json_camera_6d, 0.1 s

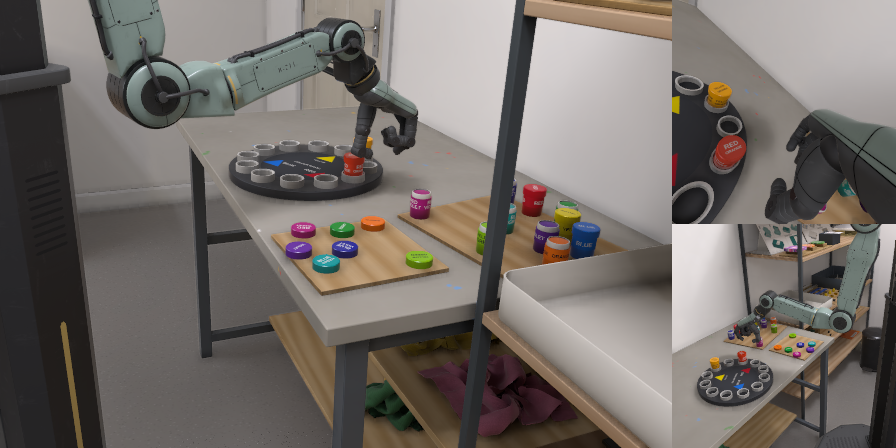R 92 -131 1311, -3 92 39, 85 -18 49, 31, tips 21 22 131, 22 91 132, 8 53 90, -13 48 80. Base. Camera 1273, 3 -92 -39
{"arm": {"position": [0.092, -0.131, 1.311], "rotation": [-0.526, -0.348, 0.776, 0.850, -0.181, 0.495], "gripper": 0.031, "thumb": [0.021, 0.022, 0.131], "index": [0.022, 0.091, 0.132], "middle": [0.008, 0.053, 0.090], "ring": [-0.013, 0.048, 0.080]}, "base": [0.000, 0.000, 0.000]}

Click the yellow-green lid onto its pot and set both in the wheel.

{"arm": {"position": [0.099, -0.106, 1.265], "rotation": [-0.484, -0.349, 0.802, 0.875, -0.162, 0.457], "gripper": 0.032, "thumb": [0.022, 0.021, 0.131], "index": [0.022, 0.091, 0.131], "middle": [0.008, 0.053, 0.090], "ring": [-0.013, 0.049, 0.079]}, "base": [0.000, 0.000, 0.001]}
